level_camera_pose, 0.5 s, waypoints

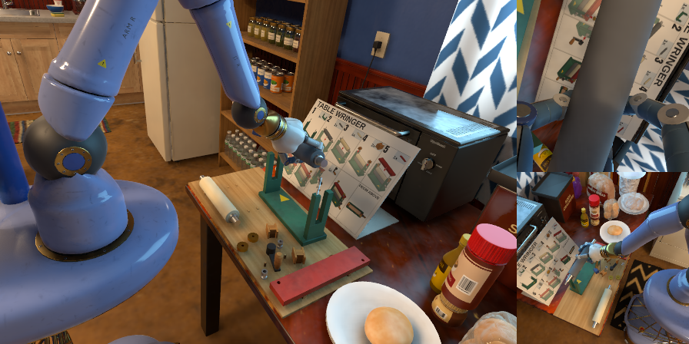R 167 370 755, 66 55 51, 54 -82 19, 36, tips 0 -33 147, 19 11 144, -19 13 144. Base. Camera 606, 5 51 86, 100 -9 0
R542592439566555551554418519036t500500500i500500500m500500500 B500500500

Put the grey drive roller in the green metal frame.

R544593438559553561560421512037t500505499i503502502m497500501
